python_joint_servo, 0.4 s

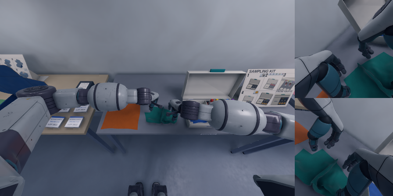R joints 65 61 -85 133 21 -73 80, 507 -179 54, 0 0 -100, 100 2 0, 72, tips 21 12 153, 30 104 155, 6 104 154. L joints 78 35 -93 118 30 -70 70, 568 -43 62, 0 0 -100, -92 39 0, 42, tips 21 -27 153, 30 -89 155, 6 -89 155. Torso joints 546. Base. Head 0 50. Camera 135 0 671, 64 0 -77, 0 -100 0
right.servo_j([1.141, 1.058, -1.486, 2.317, 0.371, -1.280, 1.403])
right.gripper.move(0.072)
right.move_thumb(0.021, 0.012, 0.153)
right.move_index(0.030, 0.104, 0.155)
right.move_middle(0.006, 0.104, 0.154)
left.servo_j([1.357, 0.609, -1.621, 2.064, 0.518, -1.215, 1.221])
left.gripper.move(0.042)
left.move_thumb(0.021, -0.027, 0.153)
left.move_index(0.030, -0.089, 0.155)
left.move_middle(0.006, -0.089, 0.155)
torso.move(0.546)
base.move(0.000, 0.000, 0.000)
head.move(0.000, 0.873)

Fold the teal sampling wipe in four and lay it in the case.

right.servo_j([1.113, 1.043, -1.494, 2.314, 0.333, -1.291, 1.426])
right.move_thumb(0.021, 0.013, 0.153)
left.servo_j([1.361, 0.622, -1.621, 2.064, 0.530, -1.178, 1.189])
head.move(-0.002, 0.873)
